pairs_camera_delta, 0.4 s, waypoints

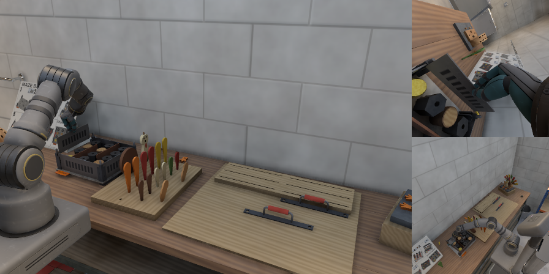R -558 -29 1409, 4 79 61, -90 -25 37, 0, tips 13 32 104, 19 42 105, 3 45 104. Base. Camera 657, 1 -93 -38

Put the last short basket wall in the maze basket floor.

position x=+2 y=+2 z=+3 rotation rx=-1.2 ry=-0.3 rz=+0.6 thumb thumb_x=+1 thumb_y=+13 thumb_z=-4 index index_x=-2 index_y=-8 index_z=-4 middle middle_x=+0 middle_y=-4 middle_z=-2 | base forward=+0 left=+0 turn_left=+0.0
